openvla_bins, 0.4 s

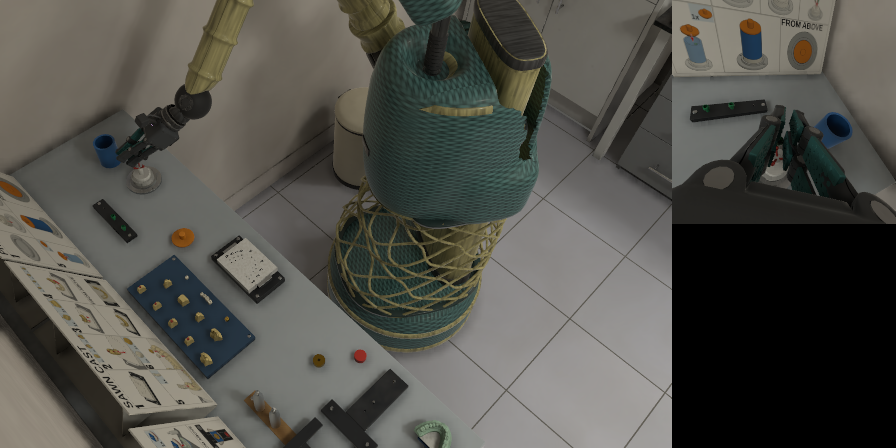R -518 -171 1610, -78 53 34, -30 -79 54, 9. Base. Camera 1361, 3 -57 -82

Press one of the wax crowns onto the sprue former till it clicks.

129 132 135 128 128 128 16 128 128 128
